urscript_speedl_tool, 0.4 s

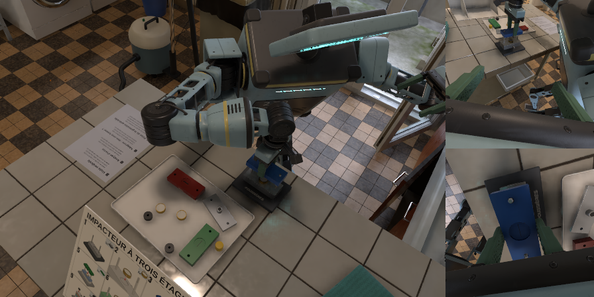R 188 833 597, 0 100 0, -63 0 -78, 50. L 608 664 744, -87 45 -19, -20 3 98, 110. Base. Camera 950, 5 78 62, 100 -6 0

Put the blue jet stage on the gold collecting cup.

speedl(in_tool([-0.002, 0.000, 0.070, 0.00, 0.00, 0.00]), a=5) # right
rq_move(167) # right
speedl(in_tool([0.000, 0.000, 0.000, 0.00, 0.00, 0.00]), a=5) # left
rq_move(0) # left
set_base([0.000, 0.000, 0.000])
